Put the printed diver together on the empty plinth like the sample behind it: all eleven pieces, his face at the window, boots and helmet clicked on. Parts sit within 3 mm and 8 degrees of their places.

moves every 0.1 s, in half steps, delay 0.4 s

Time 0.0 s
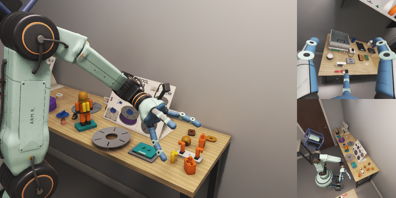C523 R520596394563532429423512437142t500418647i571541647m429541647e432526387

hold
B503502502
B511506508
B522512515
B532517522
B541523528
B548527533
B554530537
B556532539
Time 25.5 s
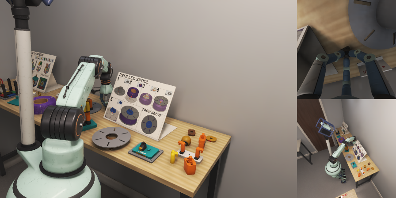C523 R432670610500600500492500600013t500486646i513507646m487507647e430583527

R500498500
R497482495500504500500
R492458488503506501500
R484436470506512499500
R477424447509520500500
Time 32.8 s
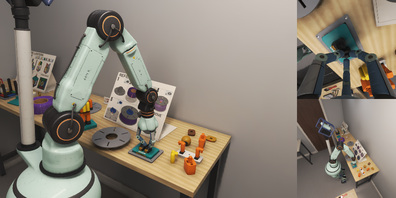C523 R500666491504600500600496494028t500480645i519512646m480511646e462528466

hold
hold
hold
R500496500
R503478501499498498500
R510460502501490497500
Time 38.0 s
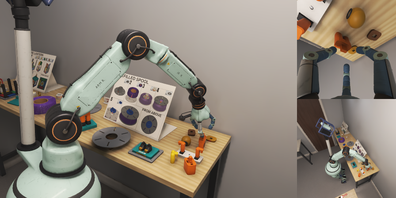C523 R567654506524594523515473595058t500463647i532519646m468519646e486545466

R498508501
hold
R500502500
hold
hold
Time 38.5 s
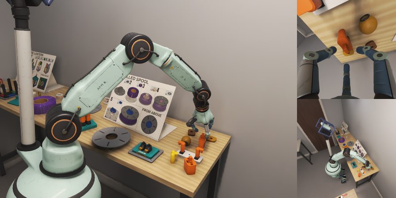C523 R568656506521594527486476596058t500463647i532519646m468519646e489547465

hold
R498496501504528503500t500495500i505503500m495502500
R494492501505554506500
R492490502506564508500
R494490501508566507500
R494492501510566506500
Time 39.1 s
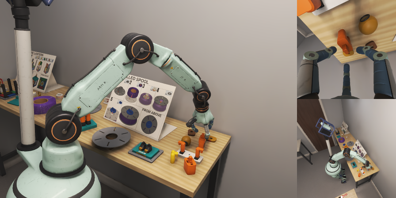C523 R569656506521594527488475596058t500463647i532519646m468519646e488547465

R493492499510566506500
R491498500510566506500
R492502502509562505500
R494508501507542501500
R496510500504520500500
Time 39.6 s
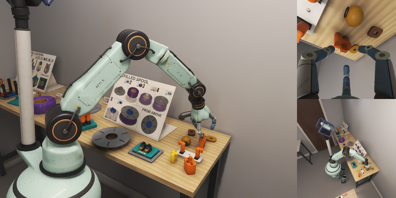C523 R567654506529594519546470583068t500458647i536521646m464521646e484543467

R497508499
R497504499
hold
R500500500
hold
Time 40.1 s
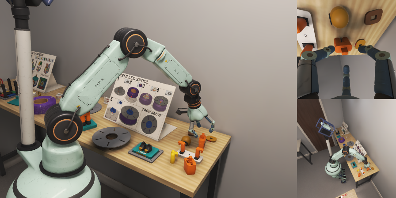C523 R565655505532594513575467558068t500458647i536521646m464521646e483543469

hold
R504496498495472504500
R505492497490444507500
R507492497488434508500
R510492497488434508500
R508492498491432509500
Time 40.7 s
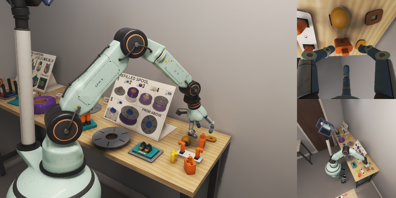C523 R565655505530594514570469564068t500458647i536521646m464521646e484544468

R508494498493432508500
R510498497496432506500
R509502496498436505500
R509508496500456504500
R506512499499478503500
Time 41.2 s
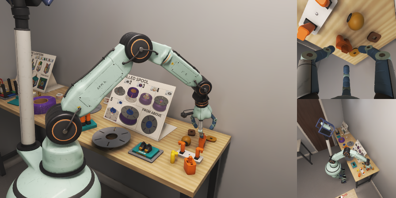C523 R567653505513597518520479596068t500458647i536521646m464521646e489548466

R503508501
R500504500
hold
hold
R499516498t500505500i496497500m504498500
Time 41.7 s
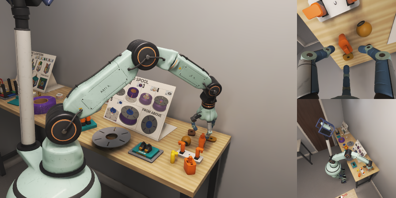C523 R568655505503598520488480597068t500458647i536521646m463521646e494554466

R499534498502500499500
R499542498t500505500
R499540498t500505500i496498500m504498500
R502534499t500505500i496498500m504498500
R501526502t500505500i496498500m504498500
R500514500t500505500i496498500m504498500
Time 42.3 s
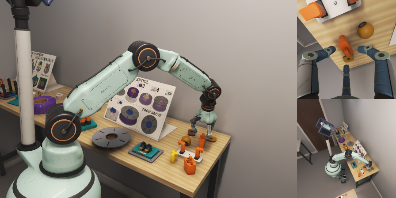C523 R568660504503598521488480597061t500462647i534519646m466519646e496556466

Rt500505500i496498500m504498500
Rt500505500i496498500m504498500
Rt500505500i496498500m504498500
Rt500505500i496498500m504498500
Rt500505500i496498500m504498500
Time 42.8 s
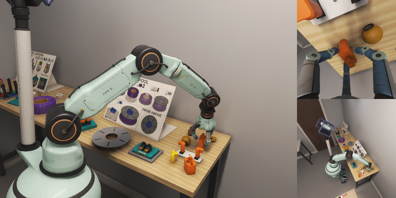C523 R568667504503598521488480597049t500469647i528517646m471517646e497558467

Rt500502500i499499500m501499500
Rt500504498i495496498m505497498
Rt500506497i491494496m508496497
hold
R500496500t500507498i490493496
R498480501500502500500t500504499i494495498m503501500
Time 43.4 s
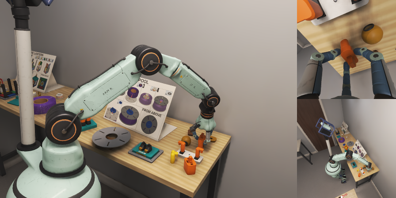C523 R568666504503598521488480597039t500475647i525515647m475514647e497558467

R493462499500508500500m502502500
R469448495500522496500i494494498
R443442492505538491500i493493497m503502499
R417444489509552487500
R399448484511564486500t500505498i491492496m504501499
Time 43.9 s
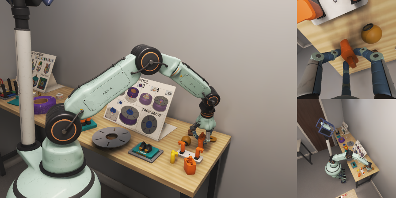C523 R568664504503598521489480597035t500477646i525515647m478511646e495556466

R395456484515572490500t500506498m505501499
R397464485516574497500
R397472485515574504500
R399478484512572507500
R402484485508570512500
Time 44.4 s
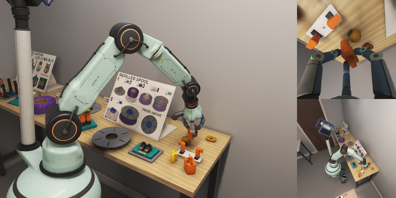C523 R549649501523595522530472591035t500477646i525515647m479512645e470531462

R409490486505566515500
R405496488501568520500
R396502486494570520500
R402514485491562518500
R419526488493550512500
